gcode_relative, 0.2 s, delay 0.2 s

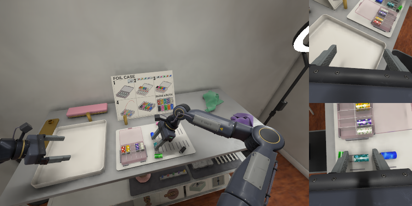R 475 -124 824, 0 56 -83, 100 1 0, 54. L 472 283 915, 32 -69 -64, -91 -43 0, 110. Base. Camera 57 -20 1416, 77 -18 -61, -23 -97 0

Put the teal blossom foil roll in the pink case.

T1 G91 G1 X-0.5 Y-1.5 Z-13.2 A0.0 B0.0 C-0.2 S54.5
